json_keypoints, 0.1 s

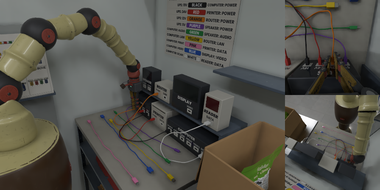R 706 290 54, 6 0 -100, -2 100 0, 11. Base. Camera 85 -756 660, 50 77 -40, 84 -54 0
{"arm": {"points": [698.6, 289.8, 173.6, 706.0, 274.7, 53.8, 705.5, 305.4, 53.8]}, "base": [0.0, 0.0, 0.000]}

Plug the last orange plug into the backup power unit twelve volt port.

{"arm": {"points": [699.0, 289.5, 173.2, 707.8, 267.0, 53.4, 707.0, 312.8, 53.5]}}
